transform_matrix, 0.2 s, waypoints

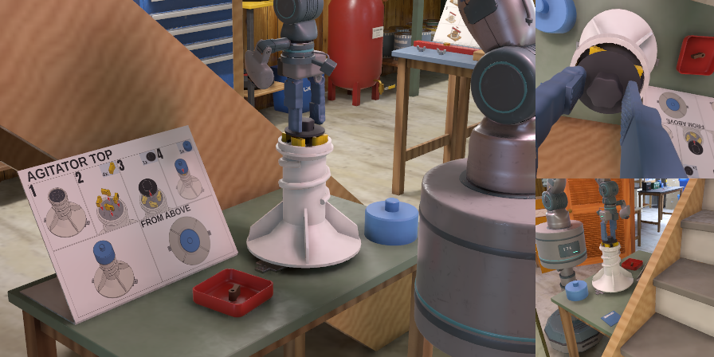R 498 135 293, 1 0 -100, -18 98 0, 47. Base. Camera -925 1053 778, 81 -48 -34, -51 -86 0
matrix: -0.984 -0.178 0.006 0.498 -0.178 0.984 0.000 0.135 -0.006 -0.001 -1.000 0.293; gripper: 0.047
base: 0.000 0.000 0.000

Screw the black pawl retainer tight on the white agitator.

matrix: -0.755 -0.656 0.004 0.488 -0.656 0.755 0.003 0.130 -0.005 -0.001 -1.000 0.293
